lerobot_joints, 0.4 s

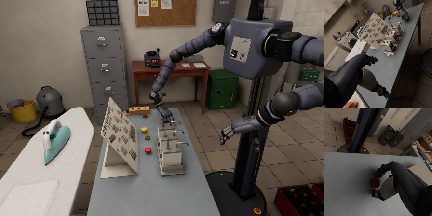R joints 48 47 -101 58 129 -58 -132, 378 -333 18, 0 0 -100, -47 88 0, 46, tips 15 16 124, 23 78 125, 6 78 125, -10 40 66, -21 39 59. L joints 74 91 -91 109 114 -46 -51, 419 381 327, 0 0 -100, -57 82 0, 96, tips 15 12 123, 21 -106 124, 4 -106 125, -13 -107 122, -28 -104 102. Torso joints 934. Base. Camera 934 839 807, -36 -81 -46, -91 41 -2
{"right_j1.pos": 48.0, "right_j2.pos": 47.3, "right_j3.pos": -100.8, "right_j4.pos": 58.1, "right_j5.pos": 129.1, "right_j6.pos": -57.7, "right_j7.pos": -132.4, "right_grip.pos": 48, "right_thumb_x.pos": 15.1, "right_thumb_y.pos": 16.1, "right_thumb_z.pos": 124.2, "right_index_x.pos": 23.3, "right_index_y.pos": 77.7, "right_index_z.pos": 125.3, "right_middle_x.pos": 6.2, "right_middle_y.pos": 77.5, "right_middle_z.pos": 125.0, "right_ring_x.pos": -9.7, "right_ring_y.pos": 40.2, "right_ring_z.pos": 65.9, "right_little_x.pos": -21.0, "right_little_y.pos": 39.4, "right_little_z.pos": 59.5, "left_j1.pos": 74.0, "left_j2.pos": 90.8, "left_j3.pos": -91.0, "left_j4.pos": 109.4, "left_j5.pos": 113.6, "left_j6.pos": -46.3, "left_j7.pos": -50.9, "left_grip.pos": 100, "left_thumb_x.pos": 15.1, "left_thumb_y.pos": 12.0, "left_thumb_z.pos": 123.1, "left_index_x.pos": 21.1, "left_index_y.pos": -105.7, "left_index_z.pos": 124.2, "left_middle_x.pos": 4.0, "left_middle_y.pos": -106.2, "left_middle_z.pos": 125.3, "left_ring_x.pos": -12.5, "left_ring_y.pos": -106.9, "left_ring_z.pos": 121.5, "left_little_x.pos": -28.1, "left_little_y.pos": -104.4, "left_little_z.pos": 102.2, "t1.pos": 934.2, "forward.pos": 0.0, "left.pos": 0.0, "turn_left.pos": 0.0}

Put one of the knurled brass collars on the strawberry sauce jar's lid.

{"right_j1.pos": 47.7, "right_j2.pos": 47.0, "right_j3.pos": -100.6, "right_j4.pos": 57.6, "right_j5.pos": 129.1, "right_j6.pos": -57.7, "right_j7.pos": -132.7, "right_grip.pos": 40, "right_thumb_x.pos": 15.1, "right_thumb_y.pos": 20.6, "right_thumb_z.pos": 124.2, "right_index_x.pos": 23.3, "right_index_y.pos": 73.2, "right_index_z.pos": 125.3, "right_middle_x.pos": 6.2, "right_middle_y.pos": 73.5, "right_middle_z.pos": 125.0, "right_ring_x.pos": -9.8, "right_ring_y.pos": 40.5, "right_ring_z.pos": 66.0, "right_little_x.pos": -20.7, "right_little_y.pos": 39.4, "right_little_z.pos": 59.5, "left_j1.pos": 74.0, "left_j2.pos": 90.8, "left_j3.pos": -91.0, "left_j4.pos": 109.4, "left_j5.pos": 113.6, "left_j6.pos": -46.3, "left_j7.pos": -50.9, "left_grip.pos": 100, "left_thumb_x.pos": 15.1, "left_thumb_y.pos": 12.0, "left_thumb_z.pos": 123.1, "left_index_x.pos": 21.1, "left_index_y.pos": -105.7, "left_index_z.pos": 124.2, "left_middle_x.pos": 4.0, "left_middle_y.pos": -106.2, "left_middle_z.pos": 125.3, "left_ring_x.pos": -12.5, "left_ring_y.pos": -106.9, "left_ring_z.pos": 121.5, "left_little_x.pos": -28.1, "left_little_y.pos": -104.4, "left_little_z.pos": 102.2, "t1.pos": 934.2, "forward.pos": 0.2, "left.pos": 0.0, "turn_left.pos": 0.0}
